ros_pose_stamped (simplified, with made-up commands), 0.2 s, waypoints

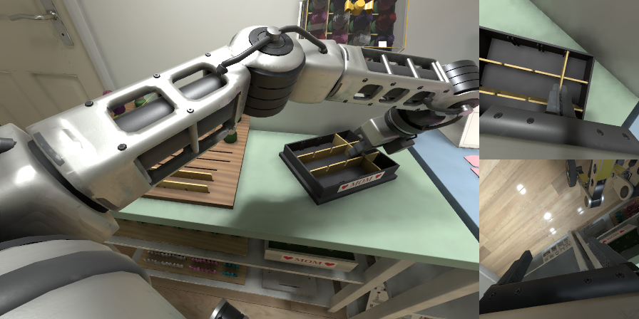R 220 -360 93, 0 0 -100, 0 100 0, 110. L 569 -3 41, 26 33 -91, 79 -62 0, 2. Base. Head 32 42. Camera 110 44 346, 62 39 -68, 53 -85 0
right_pose: {position: {x: 0.2204, y: -0.3599, z: 0.0932}, orientation: {x: 0.000, y: -1.000, z: 0.000, w: 0.000}}
right_gripper: {position: 0.1100}
left_pose: {position: {x: 0.5695, y: -0.0027, z: 0.0406}, orientation: {x: -0.878, y: -0.427, z: -0.196, w: 0.094}}
left_gripper: {position: 0.0020}
base: {forward: 0.0000, left: 0.0000, turn_left: 0.000}
head: {pan: 0.561, tilt: 0.741}

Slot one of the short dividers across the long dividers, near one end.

right_pose: {position: {x: 0.2205, y: -0.3600, z: 0.0933}, orientation: {x: 0.000, y: -1.000, z: 0.000, w: 0.000}}
left_pose: {position: {x: 0.5695, y: -0.0027, z: 0.0396}, orientation: {x: -0.878, y: -0.427, z: -0.196, w: 0.094}}
left_gripper: {position: 0.0190}
